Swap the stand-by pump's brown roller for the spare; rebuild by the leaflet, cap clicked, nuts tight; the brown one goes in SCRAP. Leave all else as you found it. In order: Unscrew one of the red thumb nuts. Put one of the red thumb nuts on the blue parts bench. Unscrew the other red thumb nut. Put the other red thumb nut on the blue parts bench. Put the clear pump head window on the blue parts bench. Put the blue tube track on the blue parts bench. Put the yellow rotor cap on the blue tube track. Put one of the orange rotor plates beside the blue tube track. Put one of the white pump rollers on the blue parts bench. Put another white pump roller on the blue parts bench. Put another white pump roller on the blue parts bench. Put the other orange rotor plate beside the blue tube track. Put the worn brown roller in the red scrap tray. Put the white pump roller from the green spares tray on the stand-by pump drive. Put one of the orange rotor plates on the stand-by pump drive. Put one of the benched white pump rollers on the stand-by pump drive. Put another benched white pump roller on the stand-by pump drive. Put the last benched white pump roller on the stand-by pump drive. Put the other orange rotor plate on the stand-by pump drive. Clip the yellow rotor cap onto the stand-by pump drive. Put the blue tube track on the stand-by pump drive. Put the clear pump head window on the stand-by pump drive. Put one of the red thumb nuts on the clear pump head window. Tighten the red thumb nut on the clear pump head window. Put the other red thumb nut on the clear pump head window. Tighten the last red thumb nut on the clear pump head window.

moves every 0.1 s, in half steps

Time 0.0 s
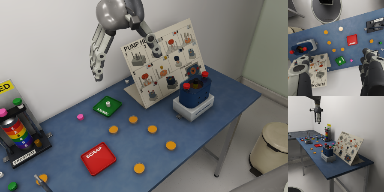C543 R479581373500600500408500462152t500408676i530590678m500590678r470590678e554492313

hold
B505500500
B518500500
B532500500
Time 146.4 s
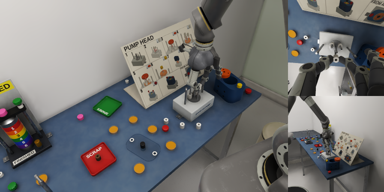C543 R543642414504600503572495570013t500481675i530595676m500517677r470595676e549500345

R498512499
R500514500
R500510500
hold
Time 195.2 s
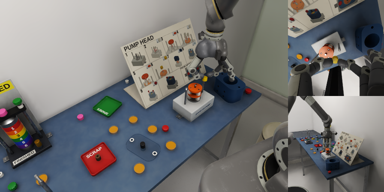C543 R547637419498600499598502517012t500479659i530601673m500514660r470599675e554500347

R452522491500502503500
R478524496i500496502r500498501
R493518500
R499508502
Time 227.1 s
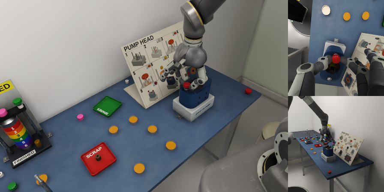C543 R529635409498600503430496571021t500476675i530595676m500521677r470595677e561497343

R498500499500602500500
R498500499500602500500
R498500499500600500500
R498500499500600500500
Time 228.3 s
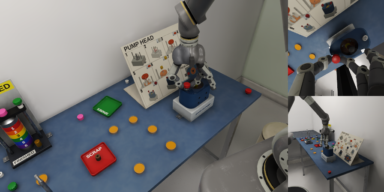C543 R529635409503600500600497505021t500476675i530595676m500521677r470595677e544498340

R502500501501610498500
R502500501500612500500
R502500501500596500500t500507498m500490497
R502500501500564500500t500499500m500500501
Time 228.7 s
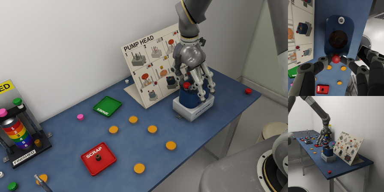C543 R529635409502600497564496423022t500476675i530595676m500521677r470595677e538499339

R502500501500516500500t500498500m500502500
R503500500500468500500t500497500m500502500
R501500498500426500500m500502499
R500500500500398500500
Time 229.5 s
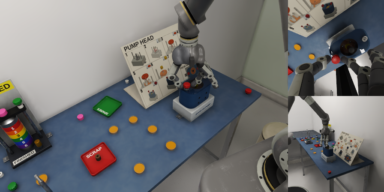C543 R529635409504600501599496516030t500472675i530607670m500525678r470607670e545498340

R501500498500394500500t500499500i500515489m500501500r500514490
R500500500499396502500i500512490r500511491
R500500500499396502500i500509493r500509493
R502500501500396500500i500505496r500505495
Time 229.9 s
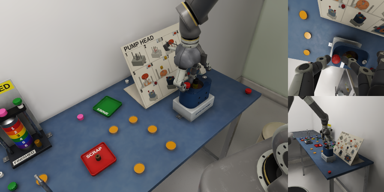C543 R529635409502600503555497583031t500471675i530622659m500526678r470622660e551497340

R501500498500398500500
R501500498500400500500
R500500500500400500500
R502500501500400500500
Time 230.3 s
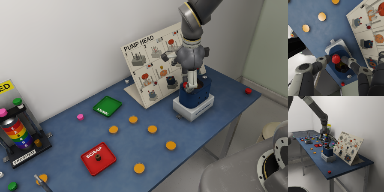C543 R529635409500600504480496598032t500471675i530624657m500526678r470624657e556497341

R500500500499400502500r500501500
R500500500500398500500
R502500501500400500500
R500500500498400499500
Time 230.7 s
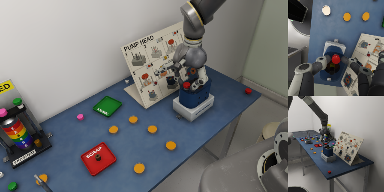C543 R529635409497600502417496555032t500471675i530624657m500526678r470625656e562497344

R500500500500400500500
R500500500500400500500
R502500501500408500500t500504500m500496500e531510516
R502500501500422500500
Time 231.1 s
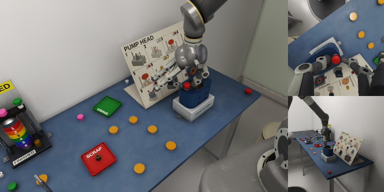C543 R529635409497600500401497483030t500472675i530624657m500526678r470625657e568499347

R502500501500468500500t500504500
R500500500500526500500t500503499i500499501m500494498r500499501
R498500499500568500500t500513495i500494505m500478491r500496503
R498500499500590500500t500522490i500493506m500465483r500492506
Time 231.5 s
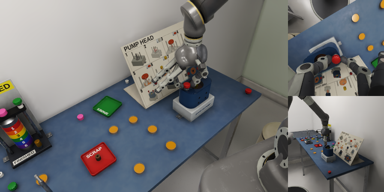C543 R529635409497600500401497484024t500475675i530624658m500523677r470624657e568499346

R500498500500600500500t500524489i500492506m500463481r500493506
R500498500500602500500t500525490i500492506m500463482r500492506
R500498500500602500500i500492506r500492506
R500498500500602500500t500524490i500492505m500464482r500492506
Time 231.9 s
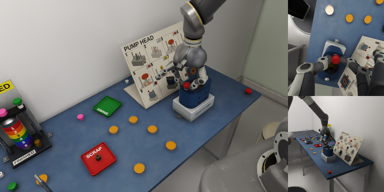C543 R529635409497600502424497564021t500477675i530613666m500521677r470613666e562497344

R500498500500600500500t500523490i500492505m500466483r500492505
R500498500500600500500t500522491i500492505m500467484r500492505
R500498500500602500500t500521491i500492505m500468485
R500498500500602500500i500492504r500494503
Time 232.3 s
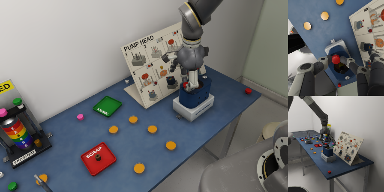C543 R529635409500600503491497600021t500477675i530603673m500521677r470605672e556497342

R500498500500600500500t500521492
R500498500500600500500i500496502m500469486r500496502
R500498500501604498500i500496501r500496502
R500498500501606498500
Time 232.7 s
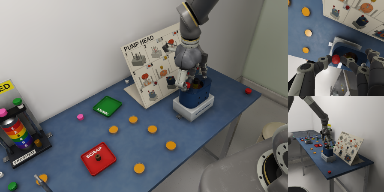C543 R529635409502600503565497576021t500476675i530596676m500521677r470599674e549497340

R500498500500606500500t500520492i500498501m500470487r500497501
R501498498500604500500t500518493m500471488r500497501e483502500
R501498498500606500500m500472488
R501498498500610500500t500517493m500473488
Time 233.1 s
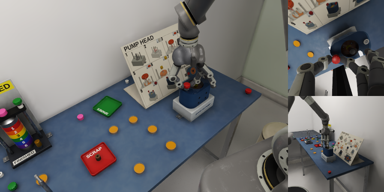C543 R529635409503600500600497505021t500476675i530595676m500521677r470595676e545498340

R500498500500612500500m500475489r500499500
R500498500500614500500t500515495m500477491
R500498500500602500500t500507497m500489496
R501498498500582500500t500499500m500499500r500501500
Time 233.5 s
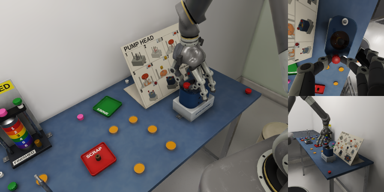C543 R529635409502600497570496429022t500476675i530594676m500521677r470594676e539499339

R500500500500552500500t500499500m500501500
R500500500500522500500t500498500m500503500
Rt500498500
hold
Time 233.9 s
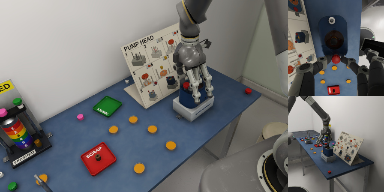C543 R529635409502600497551496414028t500473675i530594676m500524678r470595676e537499339

hold
R500500500500480500500i500513493m500501500r500512494
R500500500500452500500t500499500i500519489m500502500r500518490
R500500500500424500500i500523486r500518489
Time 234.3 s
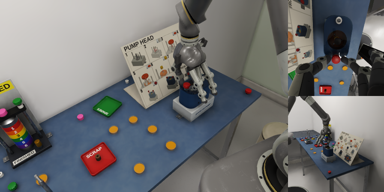C543 R529635409502600497571496430030t500472675i530609669m500526678r470609669e538499339

R501498498500400500500t500499500i500517488r500515490
R501498498500390500500i500511492r500512490
R500500500500388500500i500505496r500509493
R500500500500390500500t500499500
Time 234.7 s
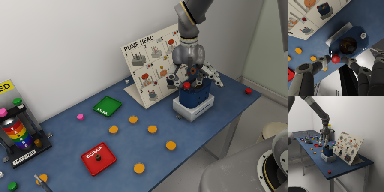C543 R529635409504600500600496506032t500472675i530622660m500527678r470623658e543498340

R500500500500392500500
R500500500500394500500i500502498
R501500498499396502500
R501500498499396502500e534496505
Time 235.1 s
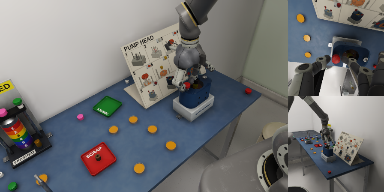C543 R529635409502600502563497577032t500471676i530624657m500527678r470624657e549497340

R500500500500398500500
R500498500500398500500
R500500500500398500500
R500500500500400500500
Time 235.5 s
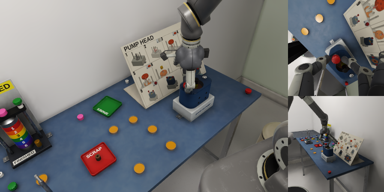C543 R529635409500600504499496600032t500471676i530625657m500527678r470624657e555497341

R503500500500400500500
R503500500499400502500
R500500500499400502500
R499500502500400500500
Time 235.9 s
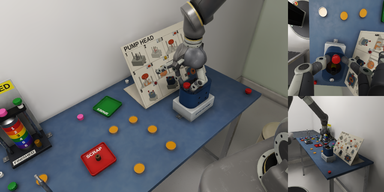C543 R529635409497600502423496563032t500471676i530625657m500527678r470624657e561497343

R500500500500400500500
R500500500500400500500
R502500501500400500500
R502500501500408500500t500504500m500496500r500500499e531510516
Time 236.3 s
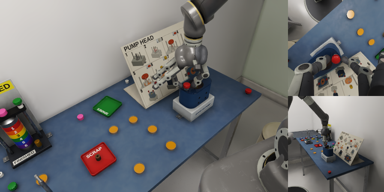C543 R529635409496600500400496492032t500471676i530625657m500526678r470624657e567498346

R500500500500422500500
R500500500500466500500t500504500r500501499
R500500500500526500500t500504499i500499501m500494498r500501500
R500500500500570500500t500514495i500494505m500478491r500497503
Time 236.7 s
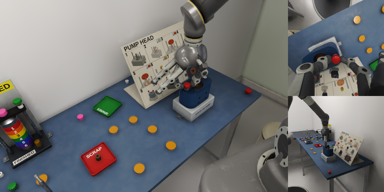C543 R529635409496600499403496477025t500475675i530625657m500523678r470625656e569499347

R500500500500590500500t500524490i500493506m500464483r500493506
R500498500500598500500t500526489i500492506m500462481r500493506
R500498500500602500500i500492506m500463482r500492506
R500498500500602500500t500523491i500492506m500466484r500492506
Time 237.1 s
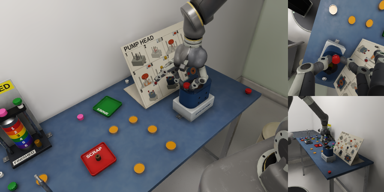C543 R529636409497600502418496557020t500477675i530614665m500520677r470616664e563498344

R500498500500602500500t500521491i500492505m500468485r500492506
R500498500500600500500t500519493i500492505m500471487r500492505
R500498500500600500500t500517493i500492505m500473488r500492505
R500498500500602500500t500517494i500492505m500474489r500492505
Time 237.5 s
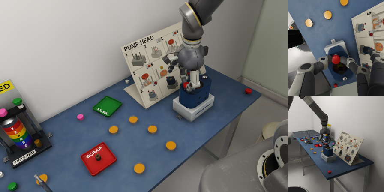C543 R529636409499600503472496596021t500477675i530606671m500521677r470607670e557497342

R500498500500602500500t500516494i500492505m500475490r500492505
R500498500500600500500i500494503r500493504
R500500500500600500500m500476490r500496502
R501500498500602500500t500515495m500477491
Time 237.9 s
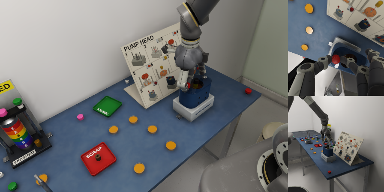C543 R529636409501600503548497588021t500476675i530598675m500521677r470599675e551497341

R501498498500606500500t500514495i500498501m500478491r500498501
R500500500500606500500i500497501e480504500
R500500500498606499500m500479492
R501498498500608500500t500513495m500480492r500499500
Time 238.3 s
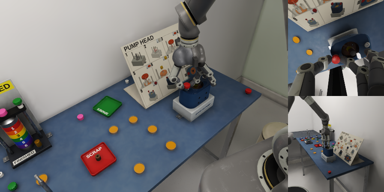C543 R529636409503600500599497515021t500476675i530594676m500521677r470597676e546498340

R500500500500608500500
R500500500500612500500r500499500
R500498500500614500500m500481493r500498501
R500500500500602500500t500506498m500491497r500499500
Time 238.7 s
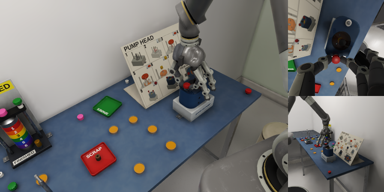C543 R529636409502600498576497435021t500476675i530594676m500521677r470596676e540499339

R500500500500582500500t500499500m500499500r500501500
R500498500500534500500t500498500m500501500
R500500500500474500500t500497500m500502500r500501500
R501500498500428500500m500502500
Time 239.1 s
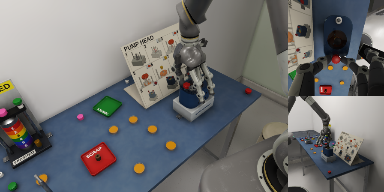C543 R529636409502600497565497424026t500474675i530594676m500523678r470597676e538499339

R501500498501400498500
R500500500501388498500
R500500500500388500500i500502499m500501500r500501499
R500500500499390502500t500499500i500515492m500502500r500514492
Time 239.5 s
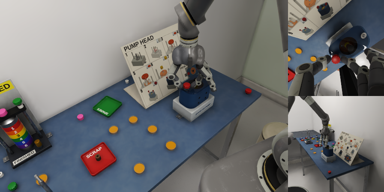C543 R529636409504600500600496506029t500473675i530595676m500525678r470598675e543498340

R500500500500392500500i500520489r500520488
R501498498500394500500i500520488m500502500r500519487e532496504
R500498497500394500500t500499500i500515489r500513490
R502500501500396500500i500510492r500509493
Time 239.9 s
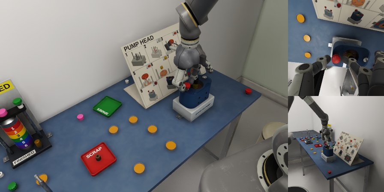C543 R529635409502600503563496577032t500472675i530619662m500527678r470620661e550497340

R500500500500398500500i500507494r500506495
R500500500500400500500r500503497
R501500498500400500500
R501500498498398499500i500501499
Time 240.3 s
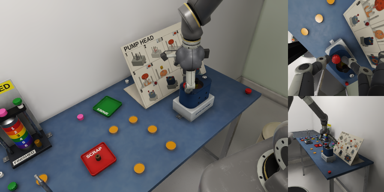C543 R529636409500600504490496599032t500471675i530624658m500527678r470624657e555497341

R502500501498398499500
R500500503499400502500
R502500501499400502500
R501500498500400500500
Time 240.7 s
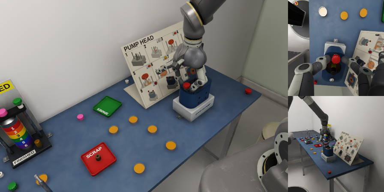C543 R529635409497600502423496563032t500471675i530624657m500527678r470624657e561497343

R500500500500400500500
R500500500500400500500
R502500501500400500500e534510515
R502500501500408500500t500504500m500496500
